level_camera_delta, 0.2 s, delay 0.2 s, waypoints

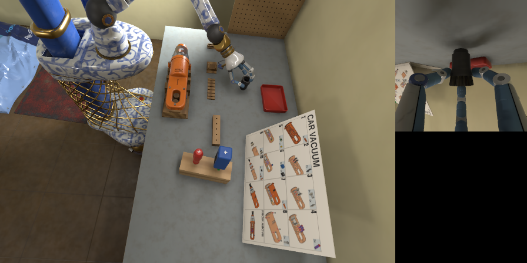R 294 728 628, 67 58 -46, 73 -40 55, 36, tips 0 -29 147, 26 15 147, -16 10 143. Base. Camera 1582, 8 90 44, 100 -8 0

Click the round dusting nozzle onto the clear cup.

R500503500500500500485t500510497i491488495m500499500 B500500500
